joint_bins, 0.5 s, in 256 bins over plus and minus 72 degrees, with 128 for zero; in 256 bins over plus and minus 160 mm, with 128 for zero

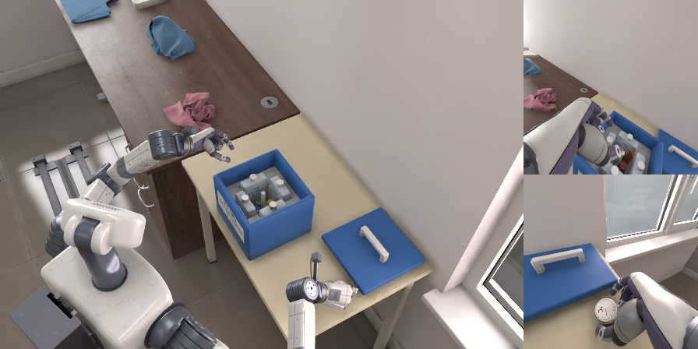R joints 20 45 -35 107 3 -75 118, 590 -317 35, 52 24 -82, 42 -91 0, 40, tips 15 9 124, 15 85 125, 6 43 74, -10 40 66, -21 40 59. L joints 54 36 -28 123 39 -91 96, 579 131 362, 38 -66 -64, -87 -50 0, 20, tips 15 -22 124, 15 -71 125, 6 -43 74, -10 -41 66, -21 -39 59. Torso joints 635. Base. Camera -168 -653 1557, 48 42 -77, 65 -76 -1

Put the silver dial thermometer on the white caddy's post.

127 126 127 125 126 130 128 68 128 132 128 128 122 128 128 128 128 128 128 128 128 128 128 128 128 128 128 128 128 128 52 128 128 128 128 128 128 128 128 128 128 128 128 128 128 128 128 128 128 128
